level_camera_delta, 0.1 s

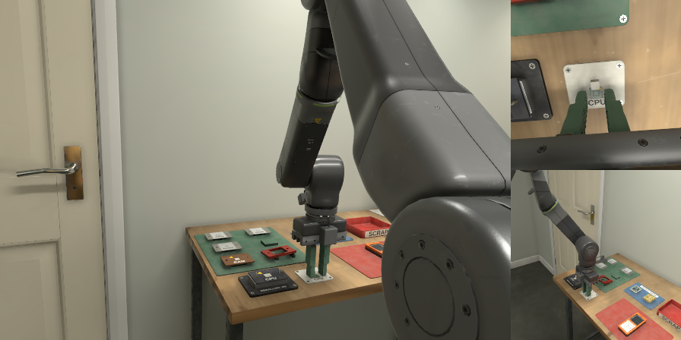R 148 338 681, 0 100 0, 93 0 37, 20. Camera 1177, 1 17 99, 100 -3 0

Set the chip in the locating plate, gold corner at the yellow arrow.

R502505500
